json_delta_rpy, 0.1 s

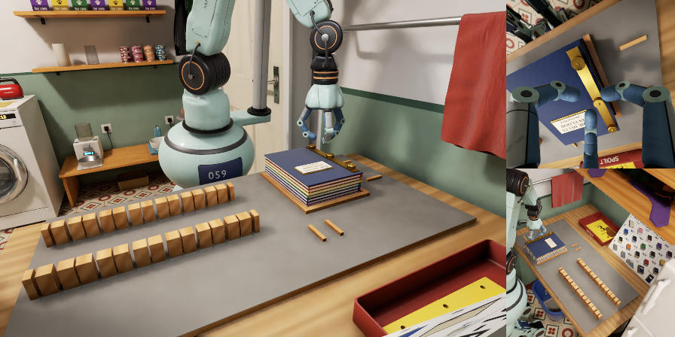R 269 219 109, 0 0 -100, 81 59 0, 31, tips 0 -24 132, 20 11 133, -20 12 132. Base. Camera 884 -243 363, -84 36 -40, 41 91 -4

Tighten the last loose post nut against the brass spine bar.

{"arm": {"position": {"x": -5.6, "y": 0.0, "z": 0.0}, "rotation": {"roll": 0.1, "pitch": -0.1, "yaw": 11.4}}}
